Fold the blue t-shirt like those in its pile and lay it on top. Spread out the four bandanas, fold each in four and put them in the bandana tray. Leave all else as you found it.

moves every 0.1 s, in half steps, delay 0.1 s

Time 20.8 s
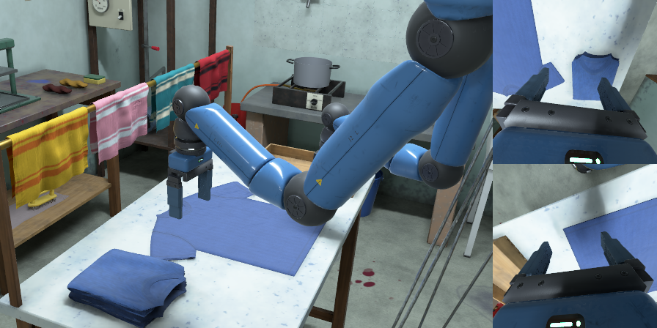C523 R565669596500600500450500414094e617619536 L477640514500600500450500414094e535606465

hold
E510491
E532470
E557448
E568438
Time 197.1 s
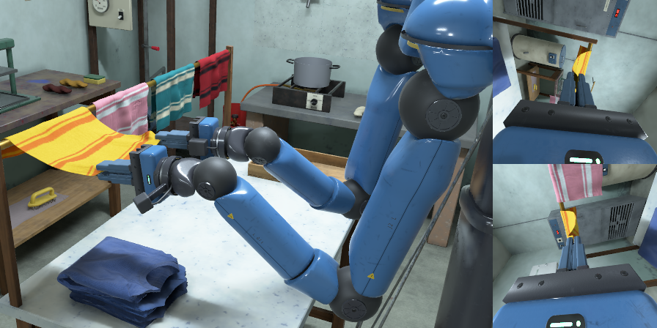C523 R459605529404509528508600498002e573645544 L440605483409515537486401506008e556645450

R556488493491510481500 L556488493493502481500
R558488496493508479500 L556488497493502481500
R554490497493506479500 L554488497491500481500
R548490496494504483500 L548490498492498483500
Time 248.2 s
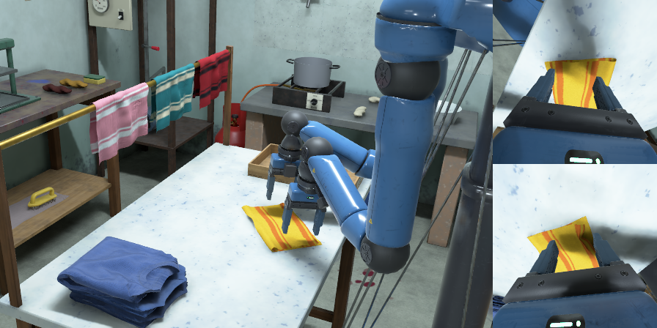C523 R535681611490599496599510509067e615647597 L543681565490599505401491490074e579647492

R518492491493534505497 L466492501500534504495
R519494488495534504500 L467494503500534504500
R517496489496532502497 L467496505500532504495
R515498490496532502500 L471498508499530503500
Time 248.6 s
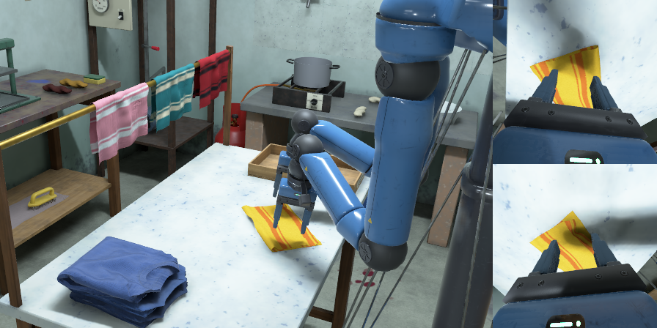C523 R539679609485599495598514484061e621647596 L536679565488599508402487515063e578647494

R513500490498530501496 L476500510498530501496
R514500488497528499500 L479500511498530501500
R514500486495528498495 L481500512498528501495
R512502487495530498500 L482500514499528498500
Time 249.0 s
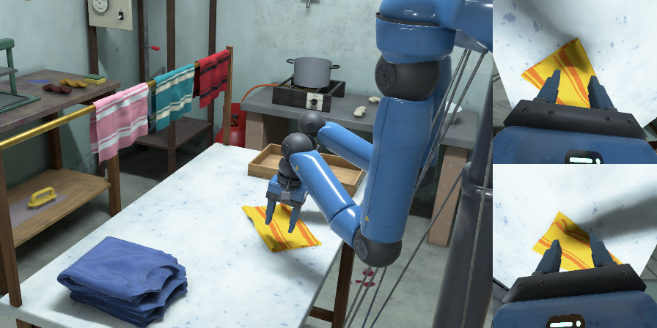C523 R542679607484599497591514461054e626647595 L530679567490599510408487538054e576647498

R511502485495530498495 L483500516499530498496
R510502483495528498500 L483502516499530498500
R510502481495528498497 L483502518498530496497
R510502481495528498500 L486502519498530496500
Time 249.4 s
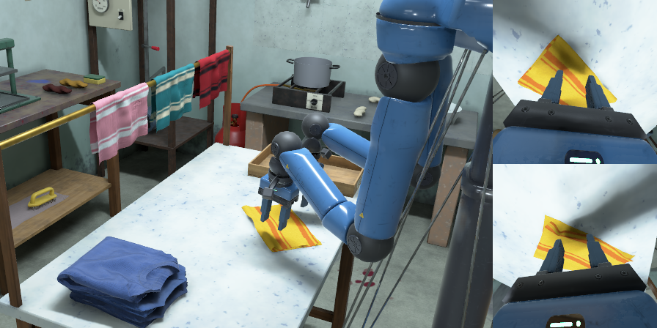C523 R544679603485599496580510440044e628647595 L526679571493599511419488558045e573647502

R508502482495528498500 L486502519499530498500
R505502481495528498500 L487502516497530499500
R503504481495530498500 L487502516497528499497
R503506481498528496500 L489504515497528499500
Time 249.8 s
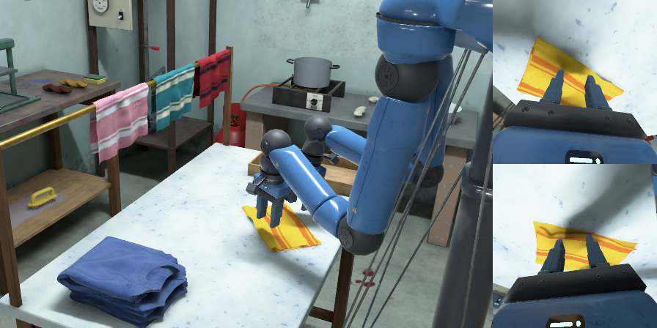C523 R546680599485599496565506424041e630647596 L523680575498599510435491575042e569646508

R503506480500528494497 L490506517496528500500
R500508478499528492500 L490508517494528500500
R498510479498526490500 L492510516493528499500
R498510479500524489500 L492510516493526499500
